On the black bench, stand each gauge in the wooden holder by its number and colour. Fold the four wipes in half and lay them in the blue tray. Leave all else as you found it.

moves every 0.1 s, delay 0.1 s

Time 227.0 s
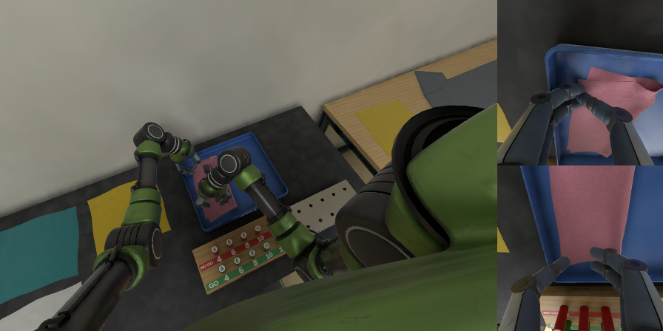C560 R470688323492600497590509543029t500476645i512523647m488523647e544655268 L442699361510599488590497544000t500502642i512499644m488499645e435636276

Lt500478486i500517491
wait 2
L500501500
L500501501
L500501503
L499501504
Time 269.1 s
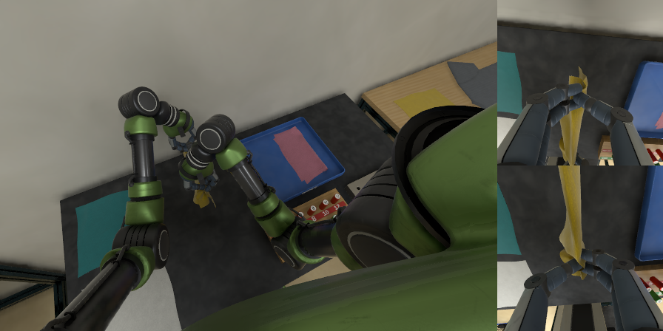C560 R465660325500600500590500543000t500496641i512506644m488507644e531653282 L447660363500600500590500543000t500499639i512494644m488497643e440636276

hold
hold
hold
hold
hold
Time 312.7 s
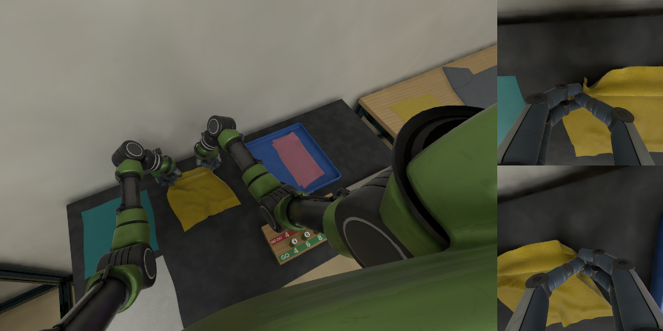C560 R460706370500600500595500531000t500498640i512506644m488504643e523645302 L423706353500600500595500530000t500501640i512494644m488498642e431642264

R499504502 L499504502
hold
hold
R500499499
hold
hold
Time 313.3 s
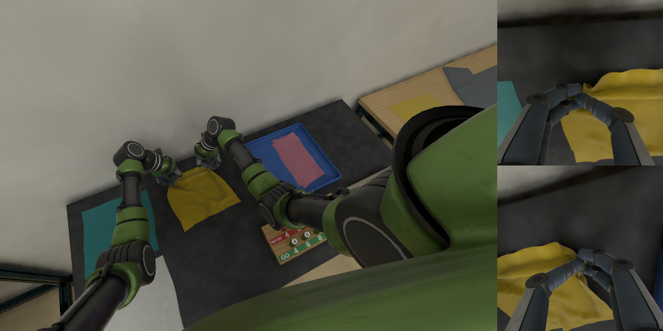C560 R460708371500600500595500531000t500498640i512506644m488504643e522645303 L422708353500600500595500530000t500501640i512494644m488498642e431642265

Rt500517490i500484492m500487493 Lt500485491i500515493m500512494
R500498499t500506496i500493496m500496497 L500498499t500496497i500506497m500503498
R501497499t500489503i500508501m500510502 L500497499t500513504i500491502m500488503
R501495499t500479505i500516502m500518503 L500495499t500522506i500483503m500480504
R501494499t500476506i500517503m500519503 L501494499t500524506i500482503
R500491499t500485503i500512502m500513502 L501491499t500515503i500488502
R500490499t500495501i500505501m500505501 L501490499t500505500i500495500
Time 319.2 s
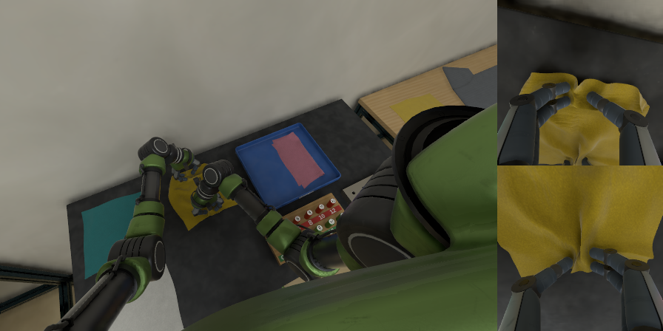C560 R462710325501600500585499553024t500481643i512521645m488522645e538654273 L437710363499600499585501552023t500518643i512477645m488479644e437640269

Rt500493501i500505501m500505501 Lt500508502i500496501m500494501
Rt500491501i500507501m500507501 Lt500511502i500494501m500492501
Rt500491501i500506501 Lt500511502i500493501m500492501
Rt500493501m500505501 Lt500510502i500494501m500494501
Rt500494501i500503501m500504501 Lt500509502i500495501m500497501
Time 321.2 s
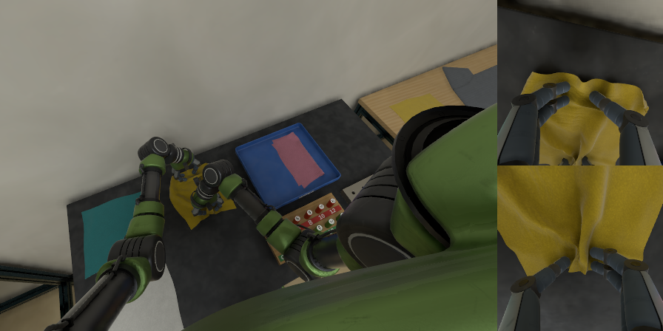C560 R462710325501600500585499553029t500477645i512523646m488523646e538654273 L437710363499600500585501552029t500523645i512477647m488477647e437640270

Rt500512497i500490498m500490498 Lt500491497i500509498m500508498
Rt500500501i500500501m500500501 Lt500491497m500508498
Ri500503501m500503501
Rt500495502i500503501m500502501 Lt500495499i500506499m500505499
Rm500501501 Lt500497500
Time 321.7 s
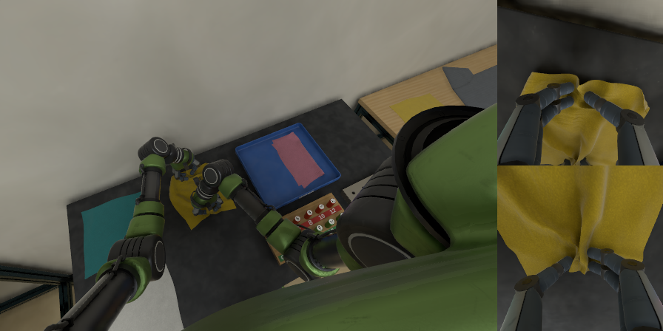C560 R462710325501600500585499553021t500481645i512519646m488519646e538654273 L437710363499600499585501552013t500514642i512483645m488484645e437640269

R501501499t500499500 Lt500495499i500506499m500505499
Rt500508497i500493498m500494498 Lt500492498i500508498m500507498
Rt500516494i500487496m500488496 Lt500495499i500506499m500505499
Rt500519492i500485495m500485495 Lt500499501i500502500m500502500
Lt500503502i500499501m500499501
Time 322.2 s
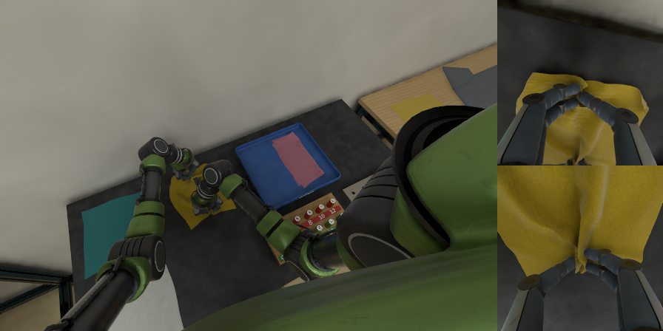C560 R462710325501600500585499553004t500491641i512512644m488512644e538654273 L437710363499600499585501552000t500506641i512492644m488491643e437640269

Rt500506498m500494498 Lt500503502m500498502
Rt500502500i500496499m500497499 Lt500504502i500497501m500497502
Rt500506498i500493498m500494498 Lt500505503i500496502m500496502
R500500499t500510496i500490497m500490497 Lt500500501i500500501m500500501
Rt500509496 Lt500495498i500505499m500504499
Rt500508497m500491497 Lt500494497i500506498m500505498
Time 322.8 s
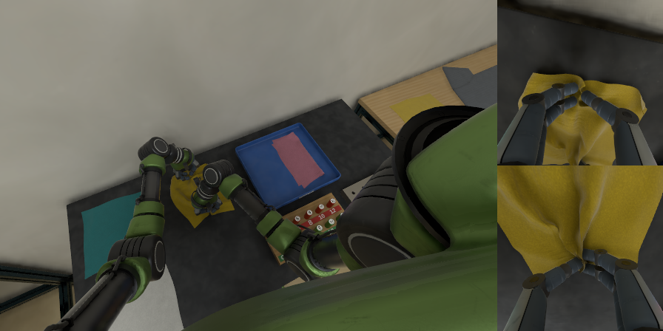C560 R462710325501600500585499553000t500496640i512509644m488508644e538654273 L437710363499600499585501552004t500510644i512489645m488489646e437640269

Rt500513494i500487495m500488495 Lt500492496i500507497m500507497
Ri500487494m500487494 Lt500492496i500507497m500507497
Rt500517490i500483492m500484492 Lt500488494i500510496m500510496
Rt500518490i500482492m500483492 L500500499t500481489i500517492m500516493
Rt500518489i500482491 Lt500481489m500516492
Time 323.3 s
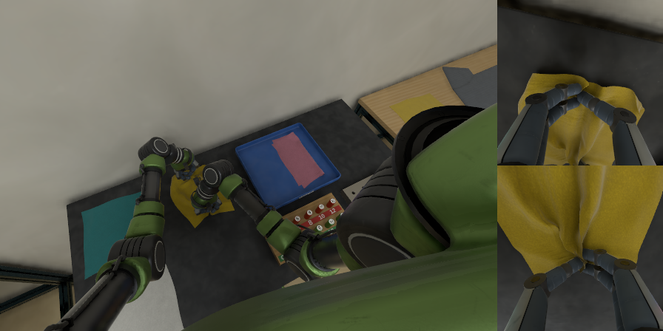C560 R462710325501600500585499553000t500496641i512508644m488508644e538654273 L437710363499600499585501552000t500504641i512494644m488494644e437640269

Li500516492m500516492
Lt500482489
Li500517491
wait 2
L500499499t500484490i500515492m500513493
L500497499t500497497i500504497m500501498
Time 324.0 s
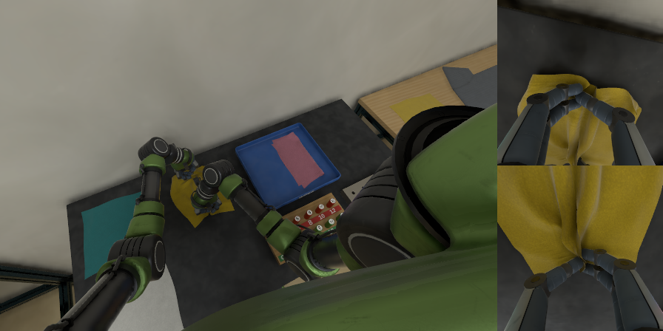C560 R462710325501600500585499553000t500496641i512508644m488508644e538654273 L437710363499600499585501552000t500502640i512495644m488497643e437640269

L500496499t500517504i500485502m500482503
L500495499t500529505i500480503m500476504
L500494499t500530505i500474503m500475504
L499494499500501500500t500517502i500483501
L499494499i500491500m500492500
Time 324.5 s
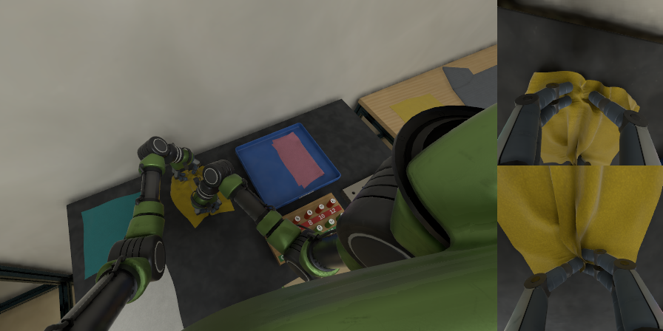C560 R462710325501600500585499553000t500496641i512508644m488508644e538654273 L437709363499600499585501552032t500526645i512477646m488477646e437640269

L499495499500502500500i500498500
L499494499500502500500
L499494499500502500500
hold
hold
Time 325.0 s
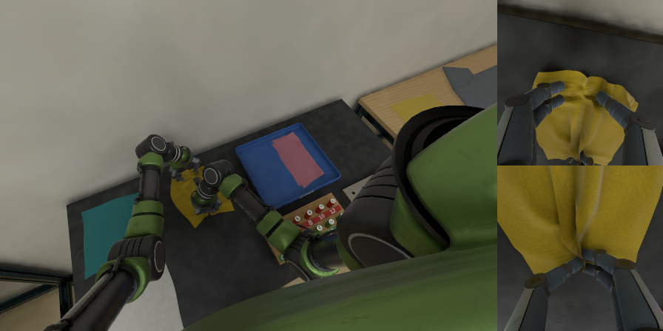C560 R462710325501600500585499553000t500496641i512508644m488508644e538654273 L437707362499600499586501550046t500532645i512469647m488469647e436640269

L500499499
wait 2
L500503499
L500506499
L500508499
L500508499
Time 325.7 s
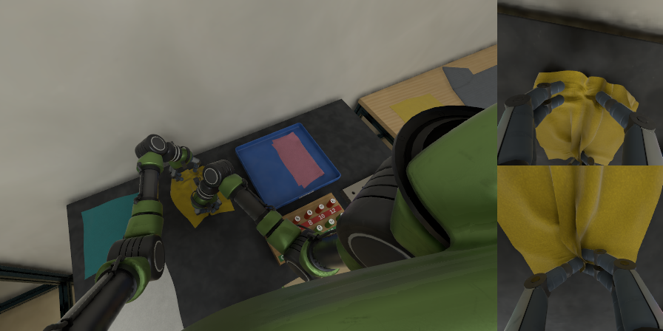C560 R462710325501600500585499553000t500496641i512508644m488508644e538654273 L437707362499600499587501550046t500532645i512469647m488469647e436640269

L500506499
L500505499
hold
hold
hold
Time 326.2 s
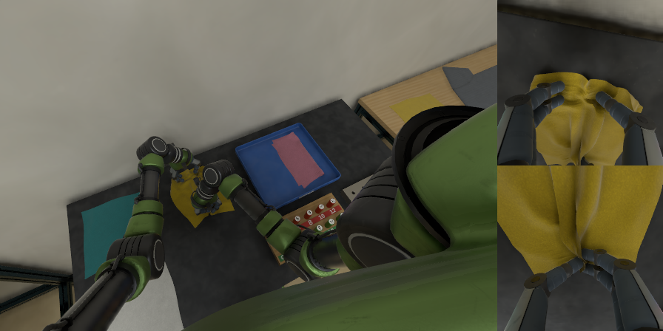C560 R462710325501600501585499553000t500496641i512508644m488508644e538654273 L436710363499600499587501550046t500532645i512469647m488469647e436640270

L500502499500500501500
hold
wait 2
Lt500493499i500506499m500506499
Lt500485497i500511498m500511498
Lt500480494i500515496m500515496
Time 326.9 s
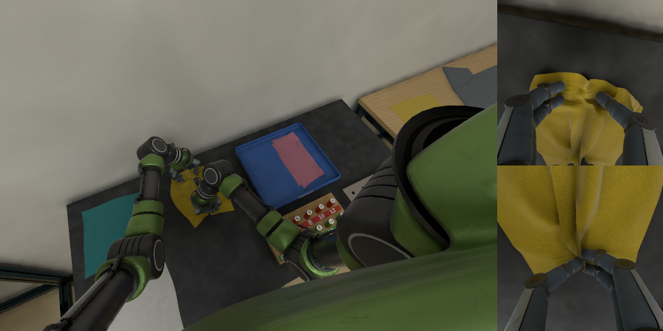C560 R462710325501600501585499553000t500496641i512508644m488508644e538654274 L436710363499600500587501550045t500532645i512470646m488470646e436640270

L500501498t500485496i500511498m500511498
Lt500494499
Lt500501502i500502501m500502501
Lt500505503i500498502m500498502
Lt500509503i500493502m500493502
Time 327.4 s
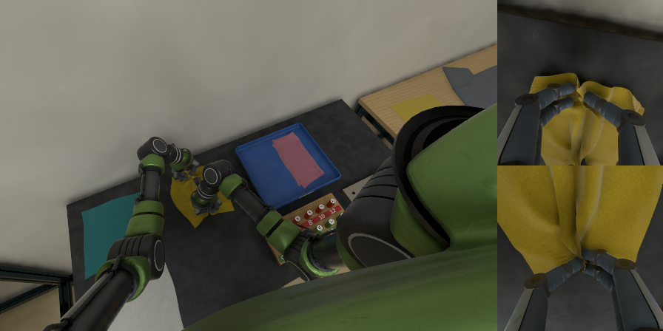C560 R462710325501600500585499553000t500496641i512508644m488508644e538654273 L437710362498600500587502550013t500514642i512484644m488484644e436640270

Lt500512503i500490502m500490502
Lt500511503i500490502m500491502
Lt500510502i500492501m500492501
Lt500509502i500494501m500494501
Lt500509502
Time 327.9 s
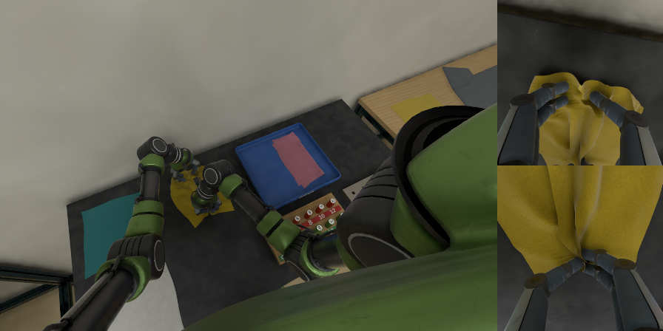C560 R462710325501600501585499553000t500496641i512508644m488508644e538654273 L436710363498600500587502550032t500523645i512475646m488475646e436640270

Lt500504501i500498500m500498500
Lt500495499i500505499m500505499
Lt500488496i500511497m500511497
Lt500481494i500516496m500516496
Lm500513497
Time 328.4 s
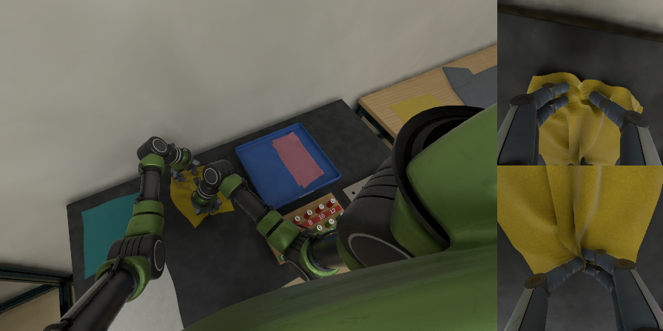C560 R462710325501600500585499553000t500496641i512508644m488507644e538654273 L437710363499600500587501550023t500519643i512478645m488478645e436640270

Lt500510503i500495502m500495502
Lt500514505i500493503m500493503
hold
Lt500500501i500500501m500500501
L500501499t500492499i500506499m500506499
